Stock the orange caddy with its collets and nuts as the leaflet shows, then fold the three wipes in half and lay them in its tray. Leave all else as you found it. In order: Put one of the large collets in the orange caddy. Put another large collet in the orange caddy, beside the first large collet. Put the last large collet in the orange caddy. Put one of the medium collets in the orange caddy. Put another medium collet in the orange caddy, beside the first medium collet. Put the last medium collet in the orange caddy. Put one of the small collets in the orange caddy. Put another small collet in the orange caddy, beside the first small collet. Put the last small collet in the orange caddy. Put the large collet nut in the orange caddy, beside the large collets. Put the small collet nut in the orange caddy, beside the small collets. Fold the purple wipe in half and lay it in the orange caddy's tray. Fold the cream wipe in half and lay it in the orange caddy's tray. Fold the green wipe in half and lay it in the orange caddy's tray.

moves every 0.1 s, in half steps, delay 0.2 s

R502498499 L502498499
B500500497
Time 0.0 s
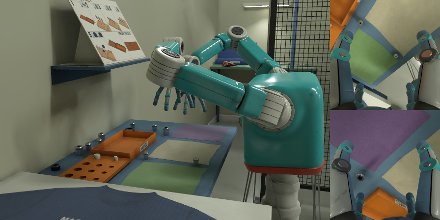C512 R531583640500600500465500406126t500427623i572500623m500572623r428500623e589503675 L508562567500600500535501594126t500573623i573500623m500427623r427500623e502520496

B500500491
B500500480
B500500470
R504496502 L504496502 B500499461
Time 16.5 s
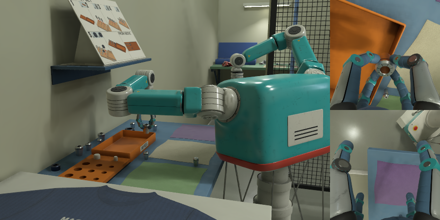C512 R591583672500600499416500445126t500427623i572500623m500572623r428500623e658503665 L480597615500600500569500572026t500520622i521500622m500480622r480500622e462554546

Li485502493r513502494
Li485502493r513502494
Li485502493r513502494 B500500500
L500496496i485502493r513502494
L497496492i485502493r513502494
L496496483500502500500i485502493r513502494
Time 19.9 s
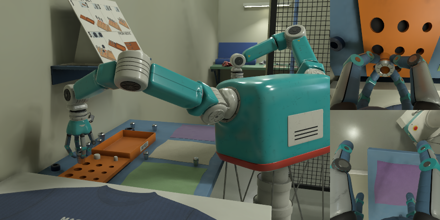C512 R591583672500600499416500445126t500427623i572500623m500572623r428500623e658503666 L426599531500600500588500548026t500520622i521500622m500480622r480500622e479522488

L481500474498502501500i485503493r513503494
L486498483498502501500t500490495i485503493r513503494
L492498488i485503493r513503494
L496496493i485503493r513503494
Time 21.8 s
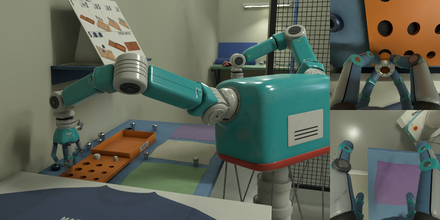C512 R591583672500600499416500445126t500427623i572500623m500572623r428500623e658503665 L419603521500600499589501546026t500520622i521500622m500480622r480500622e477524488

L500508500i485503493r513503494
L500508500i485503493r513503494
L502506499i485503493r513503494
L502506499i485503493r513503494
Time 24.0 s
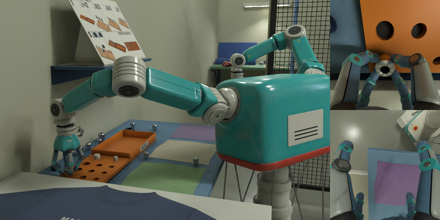C512 R591583672500600499416500445126t500427623i572500623m500572623r428500623e658503665 L419609521500600499589501545030t500522622i523500623m500478622r478500622e476526489

Lm500494501r494500501
Lt500503501
Li502500501
Lm500499500
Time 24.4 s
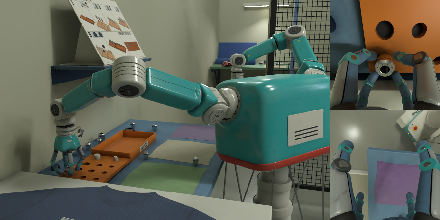C512 R591583672500600499416500445126t500427623i572500623m500572623r428500623e658503665 L419609521500600499589501546045t500529623i529500623m500471623r471500623e476526489

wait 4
L500498500
hold
hold
L500494500
L500488500
L499480498
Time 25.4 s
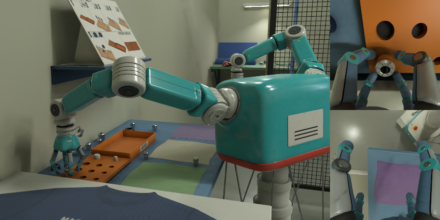C512 R591583672500600499416500445126t500427623i572500623m500572623r428500623e658503665 L419609521500600499589501546046t500530623i530500623m500470623r470500623e476526489

L500472500
L503466508
L507466519
L512478537
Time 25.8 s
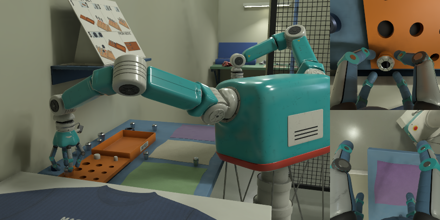C512 R591583672500600499416500445126t500427623i572500623m500572623r428500623e658503665 L419604522500600499589501546046t500530623i530500623m500470623r470500623e477525488

L513492554
L516500566
L518498569503500501500
L519498571
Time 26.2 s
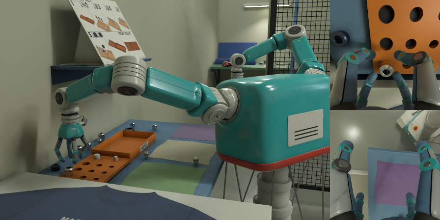C512 R591583672500600499416500445126t500427623i572500623m500572623r428500623e658503665 L421601531500600499589501546046t500530623i530500623m500470623r470500623e476526489

L519498571501500502500
L517498572500500504500
L516498573
L514498574502500503500
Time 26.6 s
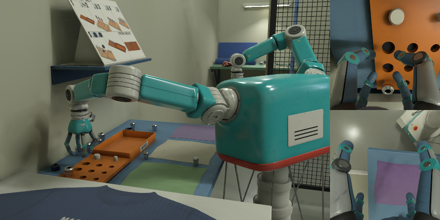C512 R591583672500600499416500445126t500427623i572500623m500572623r428500623e658503665 L425601549498600500589502546046t500530623i530500623m500470623r470500623e471533494

L511498573
L508498573502500503500
L507500574
L506498572502500503500
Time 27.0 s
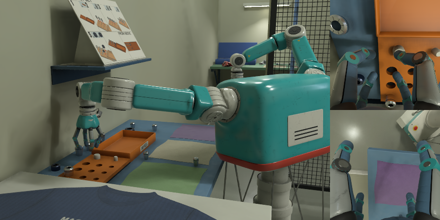C512 R591583672500600499416500445126t500427623i572500623m500572623r428500623e658503665 L427601564496600501589503546046t500530623i530500623m500470623r470500623e466540500

L504498573500500504500
L502498574500500504500
L501498573502500503500
L498498572502500503500
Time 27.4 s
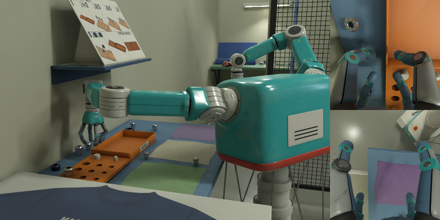C512 R591583672500600499416500445126t500427623i572500623m500572623r428500623e658503665 L428602580494600502589505545046t500530623i530500623m500470623r470500623e462548511

L497498573
L498498575502500503500
L498500575
L497498573
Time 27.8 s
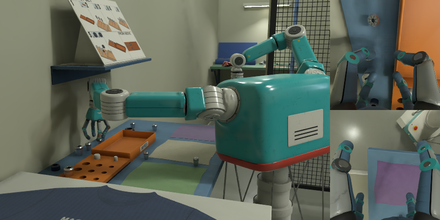C512 R591583672500600499416500445126t500427623i572500623m500572623r428500623e658503665 L428602597492600503589506546046t500530623i530500623m500470623r470500623e460554527

L497498573
L499498569
L499498562
L501500554
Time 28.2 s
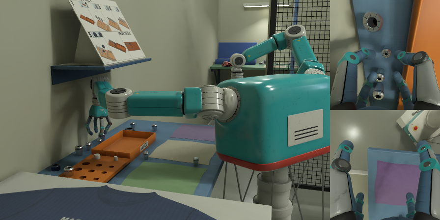C512 R591583672500600499416500445126t500427623i572500623m500572623r428500623e658503665 L427602613491600503589507546046t500530623i530500623m500470623r470500623e462556544

L503502546
L504502536
L503502527499500503500
L503500519
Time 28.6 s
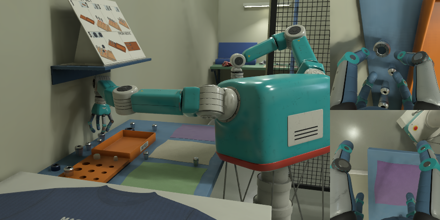C512 R591583672500600499416500445126t500427623i572500623m500572623r428500623e658503665 L427603625491600503589507546046t500530623i530500623m500470623r470500623e466556558

L502498511
hold
L502496499
hold
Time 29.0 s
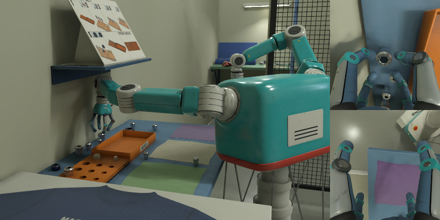C512 R591583672500600499416500445126t500427623i572500623m500572623r428500623e658503665 L428603628490599503589508546046t500530623i530500623m500470623r470500623e469556564

hold
L500500500
L500502500
L498506501
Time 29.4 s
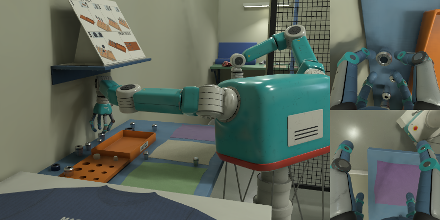C512 R591583672500600499416500445126t500427623i572500623m500572623r428500623e658503665 L428603628490599503589508546046t500530623i530500623m500470623r470500623e469556564

L497510502
L497514502
L497516499
L499516498
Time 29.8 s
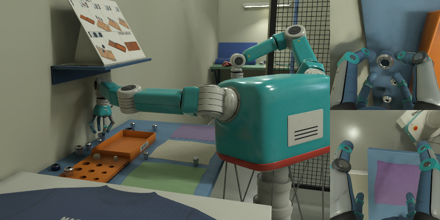C512 R591583672500600499416500445126t500427623i572500623m500572623r428500623e658503665 L427606629490599503589508546046t500530623i530500623m500470623r470500623e469556565

L501512497
L502508499
L502504499
hold
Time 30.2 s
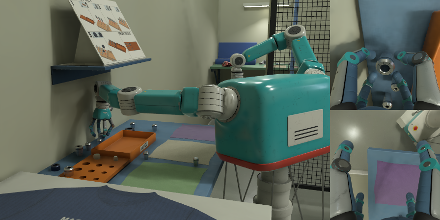C512 R591583672500600499416500445126t500427623i572500623m500572623r428500623e658503665 L427609629490599503589508546046t500530623i530500623m500470623r470500623e470558566

hold
Lt500495500i495500500m500504500r504500500
Lt500487500i487500500m500512500r512500500
Li487500500r512500500
Lt500494500i494500500m500505500r506500500
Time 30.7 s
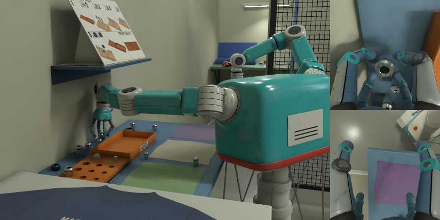C512 R591583672500600499416500445126t500427623i572500623m500572623r428500623e658503665 L427610629490599503589508546044t500529623i529500624m500471623r471500623e470559566

Lt500498499i497500499
Lt500493497i491500496m500507497r508500496
Lt500489495i485500493m500514494r515500493
Lt500487494i481500491m500518492r518500491
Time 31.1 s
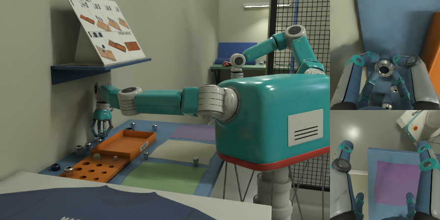C512 R591583672500600499416500445126t500427623i572500623m500572623r428500623e658503665 L427610629490599503589508546029t500520624i522500624m500478624r478500624e470558566

hold
Lm500517492
hold
hold
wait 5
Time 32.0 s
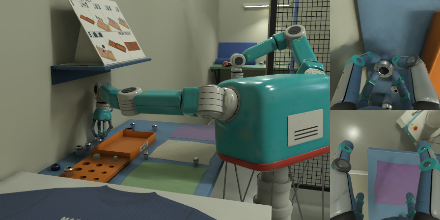C512 R591583672500600499416500445126t500427623i572500623m500572623r428500623e658503665 L427610629490599503589508546026t500518623i520500623m500479623r480500623e470559565

hold
L501494497
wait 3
L502490499
L502486499
L503476498
L503468498
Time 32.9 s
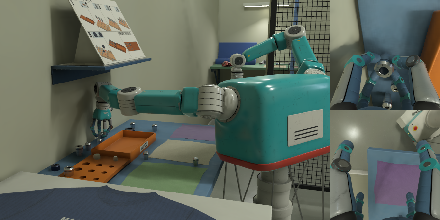C512 R591583672500600499416500445126t500427623i572500623m500572623r428500623e658503665 L427609629490599503589508546026t500518623i520500623m500479623r480500623e470558565

L504456495
L504452488
L506460465
L510476441
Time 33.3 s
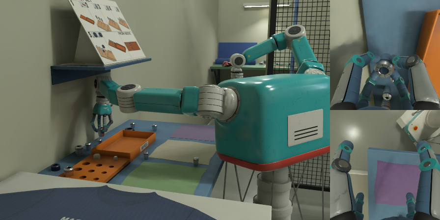C512 R591583672500600499416500445126t500427623i572500623m500572623r428500623e658503665 L427601628489599503589508546026t500518623i520500623m500479623r480500623e468554563

L510486427
L510492423
L509496421
L509496421
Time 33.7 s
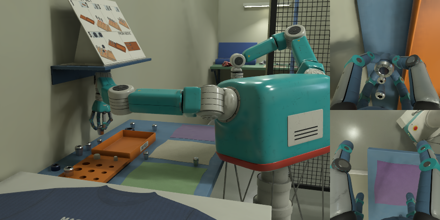C512 R591583672500600499416500445126t500427623i572500623m500572623r428500623e658503666 L429598616489599503589508546026t500518623i520500623m500479623r480500623e463554550

L508494419
L506494420
L502496421
L502498421
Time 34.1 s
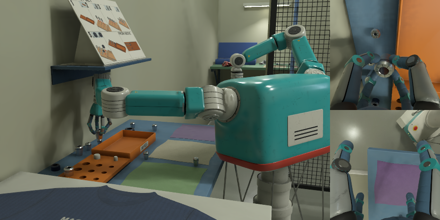C512 R591583672500600499416500445126t500427623i572500623m500572623r428500623e658503666 L431598598490599503589508546026t500518623i520500623m500479623r480500623e460552531

L499498420
L496496419i482499491m500518491r517499492
L494496421i482499491r517499492
L494498421i482499491r517499492
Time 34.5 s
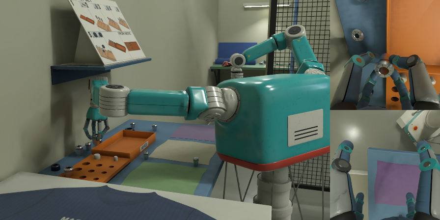C512 R591583672500600499416500445126t500427623i572500623m500572623r428500623e658503666 L430599581490599503589508546026t500518623i520500623m500479623r480500623e461548514

L494498421i482499492m500517492r517499493
L493498422i482499492r517499493
L492498420i482499492r517499493
L490500421i482499492r517499492
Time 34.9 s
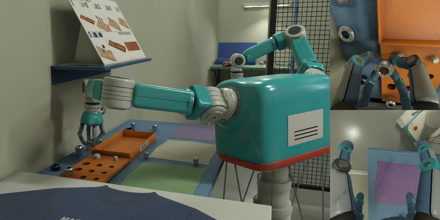C512 R591583672500600499416500445126t500427623i572500623m500572623r428500623e658503666 L429599564490599503589508546026t500519623i520500623m500479623r479500623e466539500

L488502425i482499492r517499492
L488502432i482499492r517499492
L487502439i482499492r517499492
L487502449i482498492r517498492
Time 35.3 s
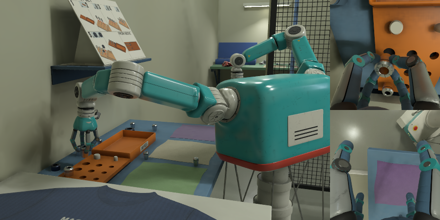C512 R591583672500600499416500445126t500427623i572500623m500572623r428500623e658503666 L426600546490599503589507546026t500519623i520500624m500479623r479500623e475527490

L489502460i482498492r517498492
L491502468i482498492r517498492
L495500477i482498492r517498492
L498498485i482498491r517498492
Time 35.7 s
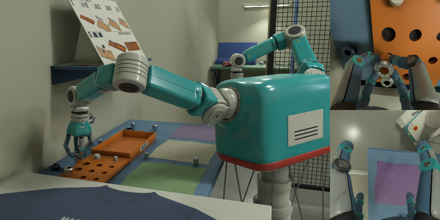C512 R591583672500600499416500445126t500427623i572500623m500572623r428500623e658503666 L423601537490599503589507546026t500519623i520500624m500479623r479500623e478523489

Li482498491r517498492
Li482498492r517498492
Li482498492r517498492
Li482498492r517498492
Li482498492r517498492
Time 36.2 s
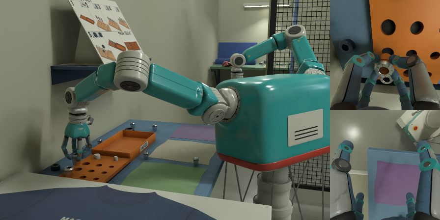C512 R591583672500600499416500445126t500427623i572500623m500572623r428500623e658503665 L423601534490599503589508546026t500519623i520500624m500479623r479500623e478522488

Li482498491r517498492
L500498500i482498491r517498492
Li482498491m499517492r517498492
Li482498492m499517492r517498492
Li482498492m499517492r517498492
Li482498492m499517492r517498492
Li482498491m499517492r517498492
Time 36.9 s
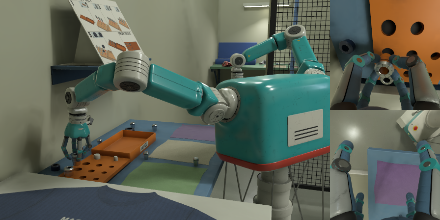C512 R591583672500600499416500445126t500427623i572500623m500572623r428500623e658503666 L423602535490599503589507546026t500519623i520500624m500479623r479500623e478523488

L502498499i482498491m499517492r517498492
Li482498491m499517492r517498492
L503500501i482498492m499517492r517498492
L504504500i482498492m499517492r517498492
L504506500i482498492m499517492r517498492
L502506499i482498491m499517492r517498492
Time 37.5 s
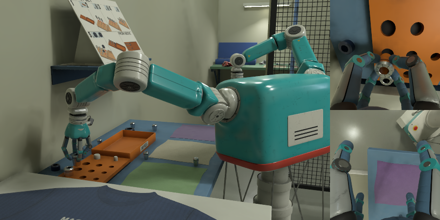C512 R591583672500600499416500445126t500427623i572500623m500572623r428500623e658503666 L423602535490599503589507546026t500519623i520500624m500479623r479500623e478523488

L500506500i482498491m499517492r517498492
L500506500i482498491m499517492r517498492
L502506499i482498492m499517492r517498492
L502506499i482498492m499517492r517498492
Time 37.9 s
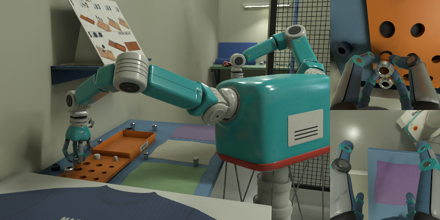C512 R591583672500600499416500445126t500427623i572500623m500572623r428500623e658503666 L423604535490599503589507546026t500519623i520500624m500479623r479500623e478523488

L502508499i482498492m499517492r517498492
L502508499i482498491m499517492r517498492
L502506499i482498491m499517492r517498492
L500506500i482498491m499517492r517498492
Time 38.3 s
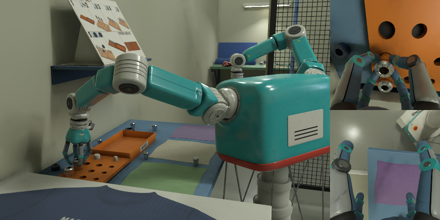C512 R591583672500600499416500445126t500427623i572500623m500572623r428500623e658503666 L423607535490599503589508546026t500519623i520500624m500479623r479500623e477524489

L500506500i482498492m499517492r517498492
L502506499i482498492m499517492r517498492
L502504499i482498492m499517492r517498492
L502496499t500489495i482498492m499517492r517498492
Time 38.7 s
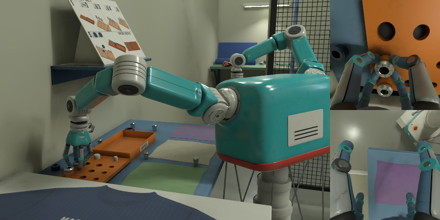C512 R591583672500600499416500445126t500427623i572500623m500572623r428500623e658503666 L423609535490599503589507546026t500519623i520500624m500479623r479500623e477525489

Li482498491m499517492r517498492
Li482498491m499517492r517498492
Li482497491m499517492r517498492
Li482497491m499517492r517497492
Li482497492m499517492r517497492
L499498498t500492496i486498494m499513494r513498494
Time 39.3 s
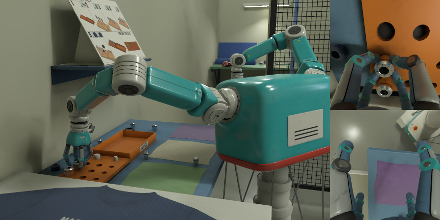C512 R591583672500600499416500445126t500427623i572500623m500572623r428500623e658503666 L423609535490599503589508546026t500519623i520500624m500479623r480500623e477525489

Lt500497499i495499498m500505498r505499498
Lt500501500i501500500m500499500r499500500
Lt500502500i502500500m500498500r498500500
Lt500503500i503500500m500497500r497500500
Lt500504500i504500500m500496500r496500500
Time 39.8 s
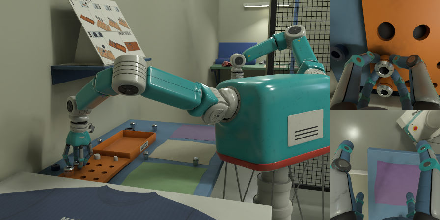C512 R591583672500600499416500445126t500427623i572500623m500572623r428500623e658503665 L423609535490599503589507546028t500520624i521500624m500478623r478500623e476525489

Lt500509500i508500500m500493500r492500500
Lt500507500r494500500
Li504500499
hold
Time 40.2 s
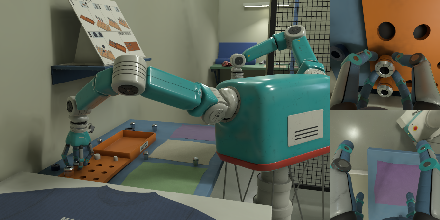C512 R591583672500600499416500445126t500427623i572500623m500572623r428500623e658503666 L423609535490599503589508546041t500527624i527500624m500473623r472500624e476525489

L502496499
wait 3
L500494500
L502488499
L501480497
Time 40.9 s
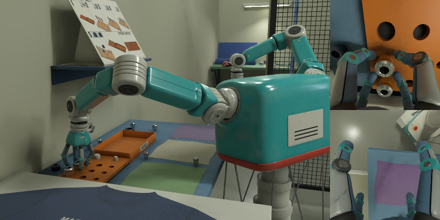C512 R591583672500600499416500445126t500427623i572500623m500572623r428500623e658503666 L423609535490599503589507546046t500530624i530500623m500470623r470500624e477525489

L500474500
L498470508
L496468519
L490480537
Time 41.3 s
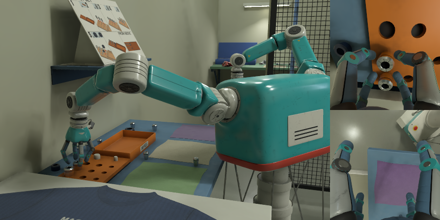C512 R591583672500600499416500445126t500427623i572500623m500572623r428500623e658503665 L423605535490599503589508546046t500530624i530500623m500470623r470500624e477524489

L486492552
L482498561
L482500568
L483500570
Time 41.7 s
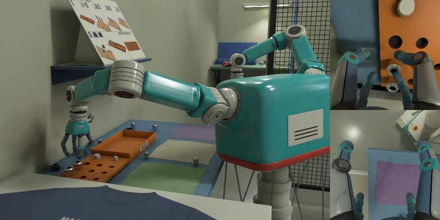C512 R591583672500600499416500445126t500427623i572500623m500572623r428500623e658503666 L420601546490599503589507546046t500530624i530500623m500470623r470500624e472531492

L481500571
L482498568
L482500568501500502500
L484500565
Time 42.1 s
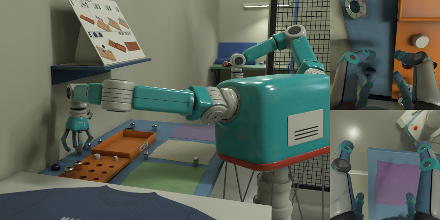C512 R591583672500600499416500445126t500427623i572500623m500572623r428500623e658503666 L416602560490600503589507546046t500530624i530500623m500470623r470500624e466541500

L488500560
L491500553
L495502544
L498502534
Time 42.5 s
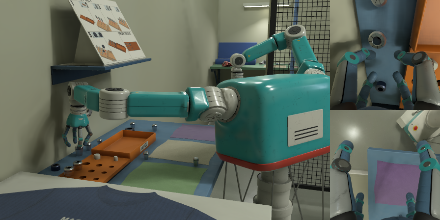C512 R591583672500600499416500445126t500427623i572500623m500572623r428500623e658503665 L413603576490599503589508546046t500530624i530500623m500470623r470500624e461551515

L498500527
L499498517
L501498509
L499498503
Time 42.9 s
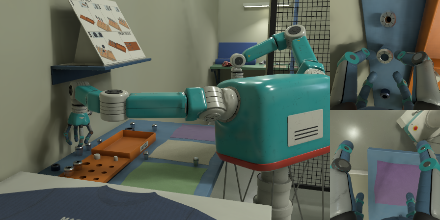C512 R591583672500600499416500445126t500427623i572500623m500572623r428500623e658503665 L412603582490599503589508546046t500530624i530500623m500470623r470500624e460553521

hold
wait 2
L502498499
L502502499
L502506499
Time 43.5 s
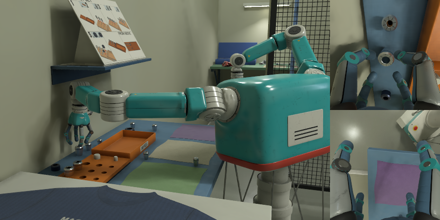C512 R591583672500600499416500445126t500427623i572500623m500572623r428500623e658503666 L412603583490599503589508546046t500530624i530500623m500470623r470500624e460553522

L503510501
L501516502
L500518500
L499516498
